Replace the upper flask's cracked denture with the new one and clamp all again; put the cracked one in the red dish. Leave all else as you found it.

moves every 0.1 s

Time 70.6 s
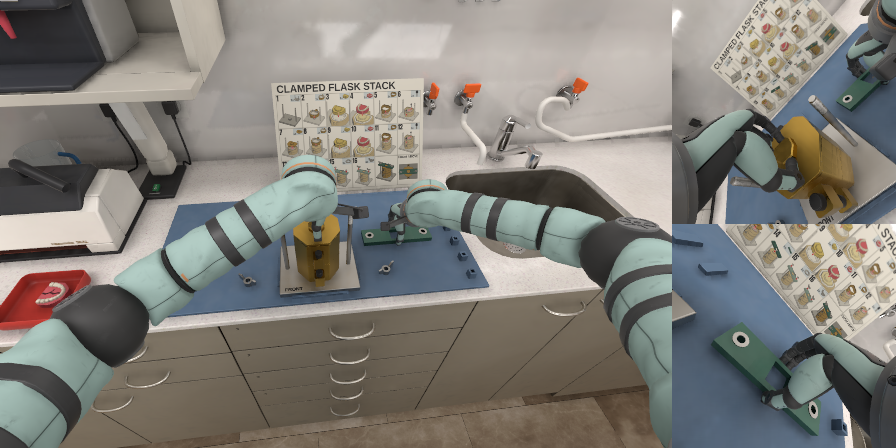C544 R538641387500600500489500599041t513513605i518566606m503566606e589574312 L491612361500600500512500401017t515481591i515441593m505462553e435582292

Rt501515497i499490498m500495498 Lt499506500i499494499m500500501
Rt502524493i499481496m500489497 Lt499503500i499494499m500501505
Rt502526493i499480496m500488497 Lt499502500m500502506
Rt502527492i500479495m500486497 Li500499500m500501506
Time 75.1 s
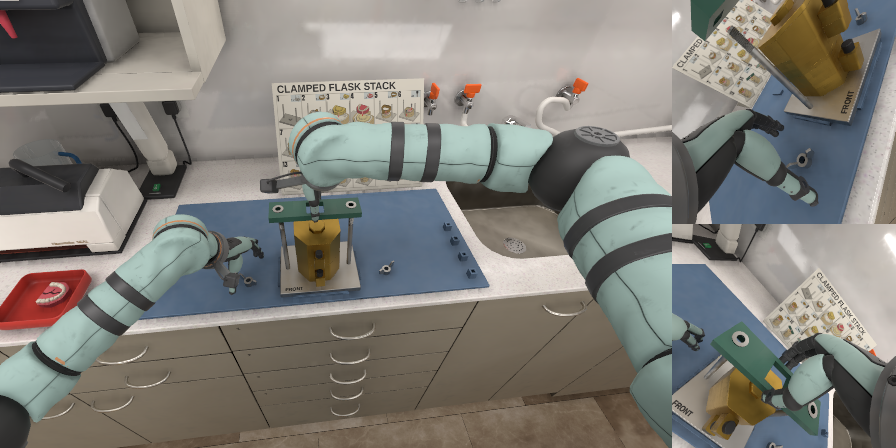C544 R491598361500600500489500599038t513514604i519564605m504565605e567551322 L454634352500600500463500407081t513510603i518411604m503411605e405600269

R502504500
R501505499
R500506499
R500508498
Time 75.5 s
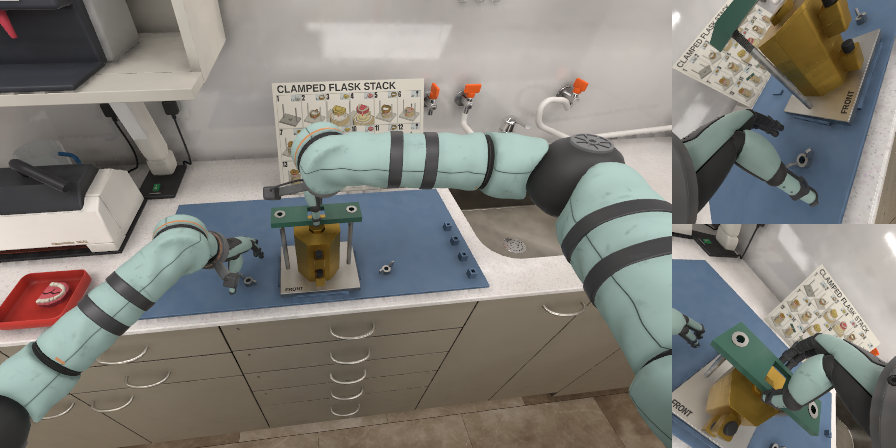C544 R491601362500600499489501599038t513514604i519564605m504564605e567553322 L454634352500600500463500407081t513511603i518411604m503411605e405600269

R501509498
R501508498
R500507498
R500505498
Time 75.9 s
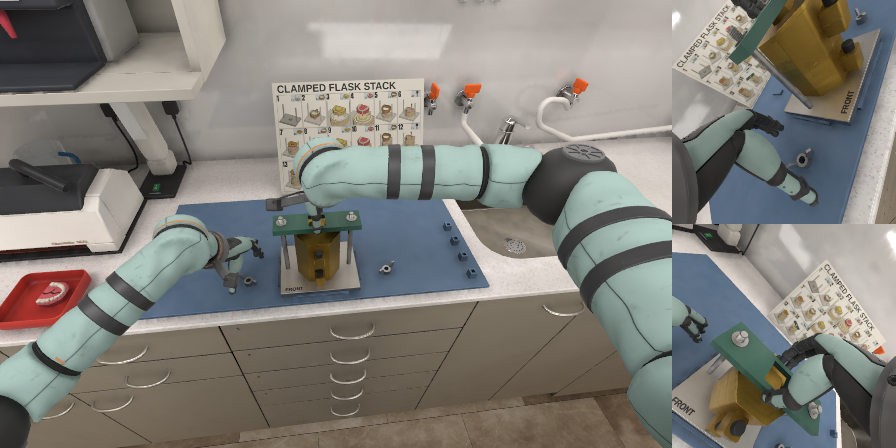C544 R491606362500600499489501599038t513514604i519564605m504564605e567556322 L454634352500600500463500407081t513511603i518411604m503411605e405600269

R500502499
R500500499
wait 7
Rt502525494i498484497m500491498
R500498499t501511498i499493499m500496499
Rt500499500i501500500m500501500
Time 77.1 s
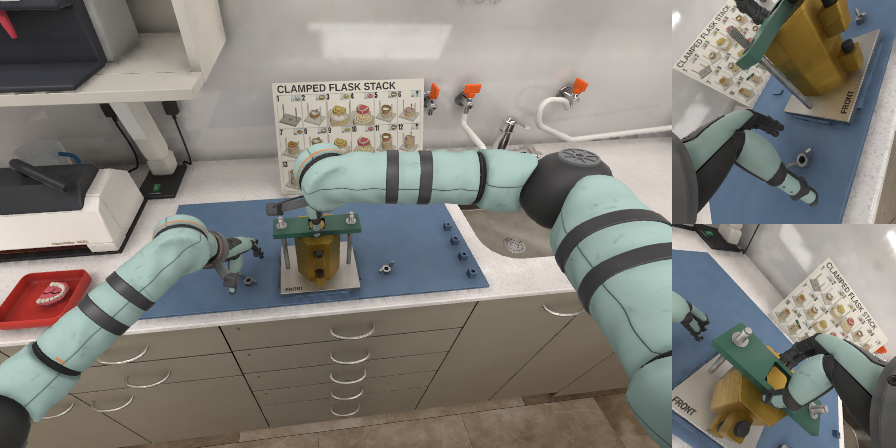C544 R491608362500600499489501599039t513513604i518564605m504565605e567557322 L454634352500600500463500407081t513511603i518411604m503411605e405601270

R501496499t500499500i501501500
R501489498t500499500i501502500m500502500
R501481498t500499500i500502500m500502500
R503473498500499500500t500496500i500504500m500505500
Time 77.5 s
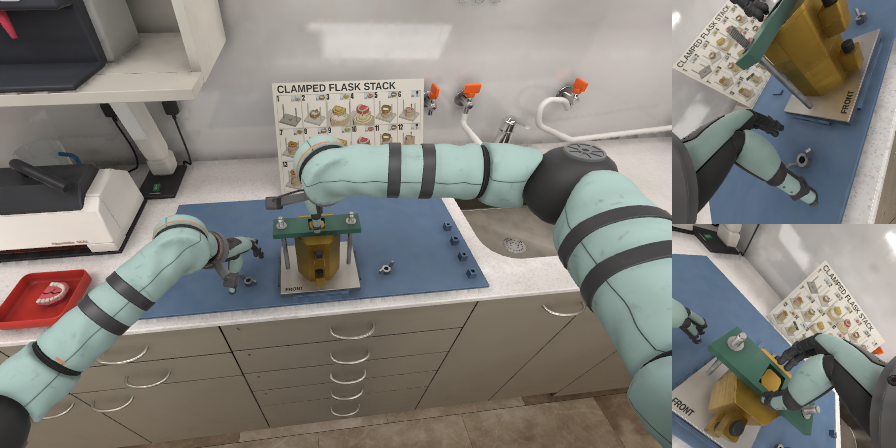C544 R491604362500600500489500599043t513511604i519566605m504567605e567555322 L454634352500600500463500407081t513511603i518411604m503411605e405600270

R509470498500497500500t500493500i499508500m500508500
R524478498500491500500i499506500m500505500
R539489497500485500500t500497500
R546495497500483500500m499501500
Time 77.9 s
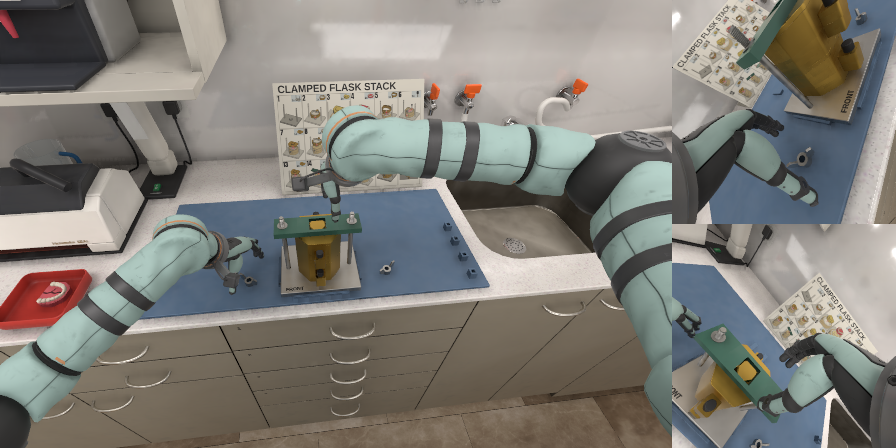C544 R499596362500600500479500598055t513505604i518573605m504573605e580551320 L455634352500600500463500407081t513511603i518411604m503411605e405601270

R548499497500483499500
R545508497499483499500
R541517497499485500500
R530530497500489500500t499501500
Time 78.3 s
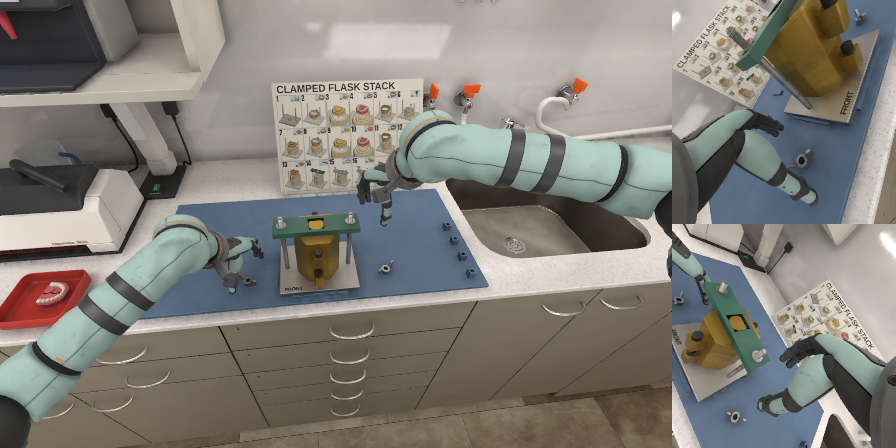C544 R518598361500600500455500589056t513505604i518573605m503573605e599553309 L454634352500600500463500407081t513511603i518411604m503411605e404601270

R519540498500492500500
R512545499499495500500
R508546499500497500500
R506544498500498500500
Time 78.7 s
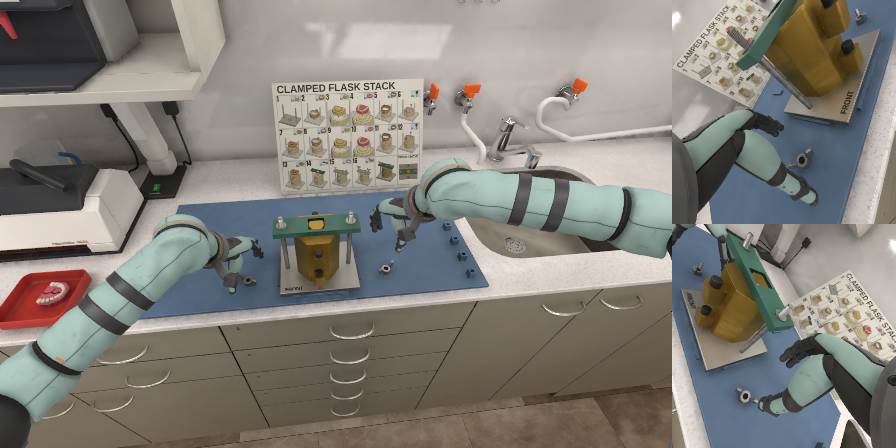C544 R527616361500600499445501584055t512506604i518573605m503573605e604563305 L454634352500600500463500407081t513511603i518411604m503411605e404600270

R505539498500498500500
R503529498
R501518498
R499508498
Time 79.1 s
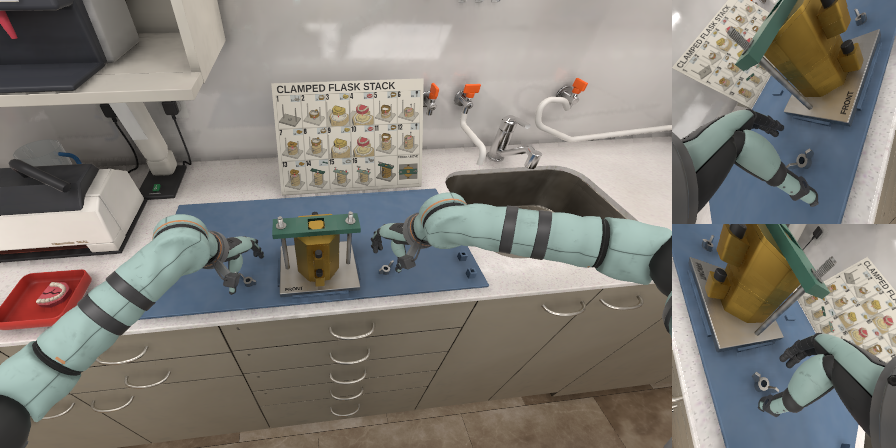C544 R529633360500600499443501582055t512506604i518573605m503573605e603571304 L454634352500600500463500407081t513511603i518411604m503411605e404600270

hold
R500499499
hold
hold
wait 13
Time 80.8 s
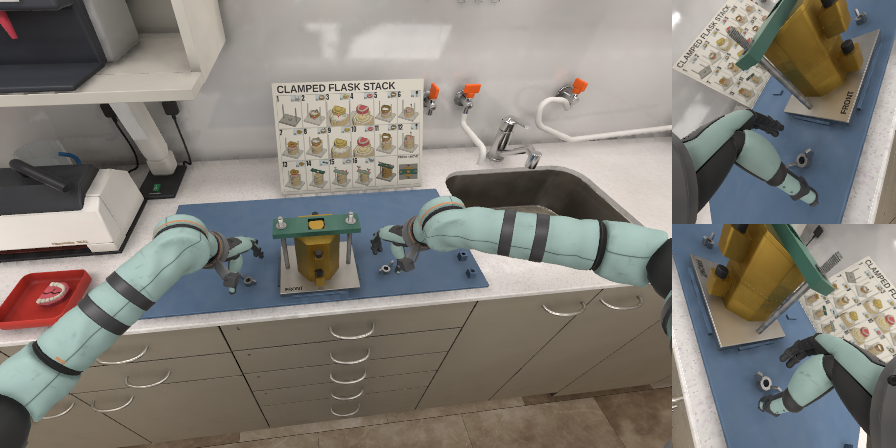C544 R529634360500600500443500582055t512506604i518573605m503573605e603571304 L454634352500600500463500407081t513511603i518411604m503411605e404600270

R500503499501497500500t500505500i500495500m500495500 L499504498500503500500t500491501i500509501m500505500
R500508498501493500500t500511500i500490500m500489500 L498509498500506500500t500485501i500514501m500511500
R500512498500492500500t500503500i500499500m500499500 L498512498500507500500t500485501i500515501m500512500
R500512499500493500500t501508499i500496499m500498499 L499512498500507500500t500488500i500512500m500512500
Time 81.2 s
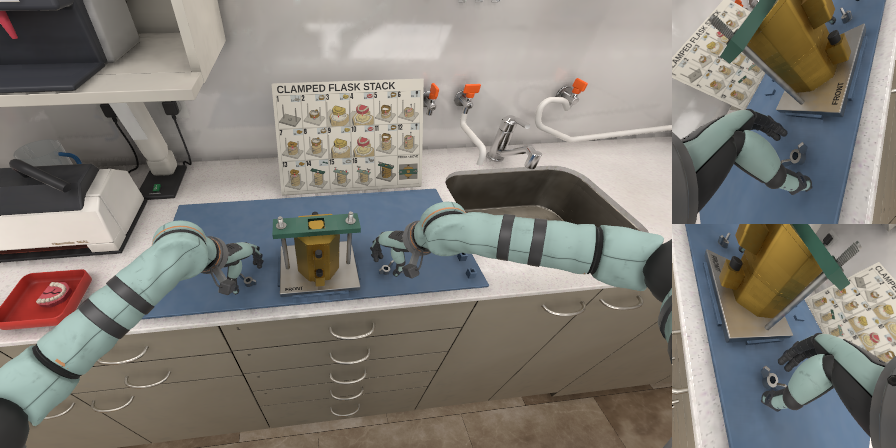C544 R529638360500600500436500577043t512512605i518567606m503568606e603572303 L454639352500600500455500410061t513497605i518425605m503421605e404601269

R500509499500496500500t500502500i500497500m500497500 L499509499t500488500i500512500m500512500
R500506498t500504500i500495500 L499506499t500487500i500511500m500512500
Rt500503500i500495500m500495500 Lt500494500i500505500m500512500
Rt500502500i500499500m500499500 Lt500496500i500505500m500505500
